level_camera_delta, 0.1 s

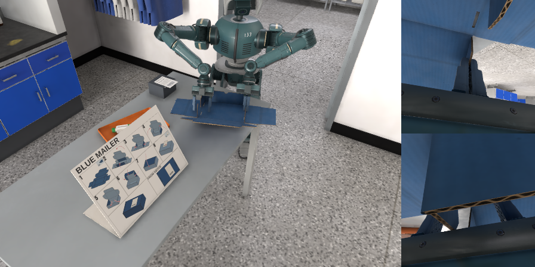R 3 946 1290, -8 87 -48, 99 0 -16, 70. L 224 888 1210, -11 79 -61, 98 -1 -18, 2. Base. Camera 964, 0 66 76, 100 0 0

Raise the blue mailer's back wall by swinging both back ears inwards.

R499510501499500500501 L498510512493497499498 B500500500
